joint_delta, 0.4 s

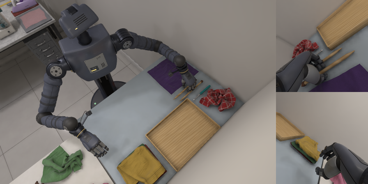R joints 32 44 -26 120 38 -57 23, 584 -177 922, 46 20 -86, 79 35 50, 35, tips 16 22 124, 21 72 125, 4 72 125, -12 72 121, -27 75 109. L joints -5 50 21 113 44 -79 17, 467 479 816, 3 1 -100, -98 -22 -3, 19, tips 15 -30 125, 21 -63 126, 4 -64 125, -13 -63 122, -28 -66 109. Torso joints 587. Base. Camera 844 -22 1835, -45 17 -88, 47 88 -8

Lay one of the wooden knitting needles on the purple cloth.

R501499500499500500500501t500500500i500500500m500500500r500500500l500500500 L500499499499499502499481t500492500i500509500m500508500r500509500l500508500 B500500500
